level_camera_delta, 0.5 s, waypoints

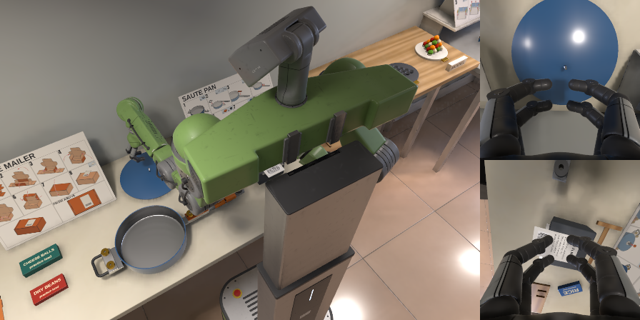R 50 1081 918, 0 100 0, -73 0 68, 20, tips 19 -18 147, 18 18 146, -18 18 147, -18 -18 147. L -419 1123 969, -1 100 0, -85 0 -53, 22, tips 18 19 131, 18 -19 130, -18 -19 131, -18 19 131. Base. Camera 2041, -3 77 64, 100 3 0

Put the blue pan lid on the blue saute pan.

R498501503500500500499t500501500i500500500m500500500r500500500 L499502503500500500501t500501499i500500500m500500500r500500500 B500500500
